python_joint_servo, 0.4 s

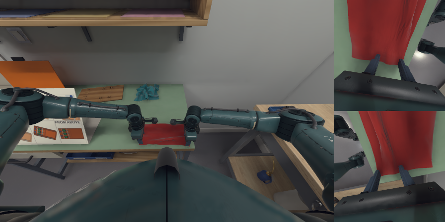R joints 64 33 -94 99 65 -76 -19, 405 -111 15, 0 1 -100, 100 0 0, 51. L joints 79 33 -114 99 74 -63 -18, 415 141 16, 1 1 -100, -100 0 -1, 51. Torso joints 470. Base. Head 0 48. Camera 108 0 577, 67 0 -74, 0 -100 0
right.servo_j([1.111, 0.569, -1.644, 1.734, 1.128, -1.324, -0.335])
right.gripper.move(0.051)
left.servo_j([1.377, 0.582, -1.984, 1.735, 1.286, -1.103, -0.312])
left.gripper.move(0.051)
torso.move(0.470)
base.move(0.000, 0.000, 0.000)
head.move(0.000, 0.837)

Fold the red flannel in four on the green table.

right.servo_j([1.126, 0.562, -1.636, 1.732, 1.150, -1.349, -0.339])
right.gripper.move(0.046)
head.move(0.001, 0.837)
